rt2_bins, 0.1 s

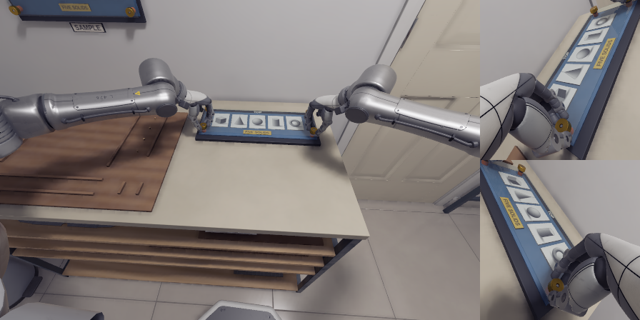R 711 -186 49, 0 0 -100, 81 58 0, 17, tips 16 35 134, 26 67 135, 7 68 135, -11 44 68. L 694 201 47, -1 0 -100, -84 54 1, 18, tips 16 -34 133, 25 -67 135, 7 -68 134, -11 -43 68. Base. Camera 134 9 508, 66 7 -75, 11 -99 0

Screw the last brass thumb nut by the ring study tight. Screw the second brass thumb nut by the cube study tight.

0 128 128 128 128 128 103 254 128 130 127 128 127 127 128 127 127 128 128 128 128 128 128 128 128 103 251 128 127 128 128 129 128 128 128 128 128 128 128 128 128 128
